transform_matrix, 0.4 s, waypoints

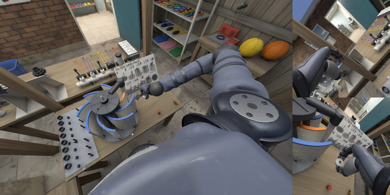R 442 -220 987, 0 0 -100, 100 -5 0, 24, tips 15 27 124, 24 65 125, 6 65 124, -10 43 56, -22 42 51. L 710 463 1154, 50 9 -86, -84 29 -46, 34, tips 15 -22 124, 23 -71 125, 6 -71 126, -10 -40 66, -22 -39 60. Base. Head -30 58. Camera 110 -35 1575, 46 -27 -85, -51 -86 0
right matrix: 0.045 0.999 0.000 0.442 0.999 -0.045 -0.005 -0.220 -0.005 0.000 -1.000 0.987; gripper: 0.024; thumb: 0.015 0.027 0.124; index: 0.024 0.065 0.125; middle: 0.006 0.065 0.124; ring: -0.010 0.043 0.056; little: -0.022 0.042 0.051
left matrix: -0.208 -0.843 0.496 0.710 -0.954 0.286 0.086 0.463 -0.214 -0.455 -0.864 1.154; gripper: 0.034; thumb: 0.015 -0.022 0.124; index: 0.023 -0.071 0.125; middle: 0.006 -0.071 0.126; ring: -0.010 -0.040 0.066; little: -0.022 -0.039 0.060
base: 0.000 0.000 0.000
head: -0.531 1.014

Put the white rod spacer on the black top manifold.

right matrix: -0.233 0.973 -0.003 0.477 0.973 0.233 -0.001 -0.097 -0.001 -0.003 -1.000 1.069; gripper: 0.009; thumb: 0.016 0.040 0.121; index: 0.023 0.058 0.124; middle: 0.006 0.061 0.122; ring: -0.011 0.043 0.055; little: -0.022 0.041 0.051
left middle: 0.006 -0.071 0.125; little: -0.021 -0.039 0.059
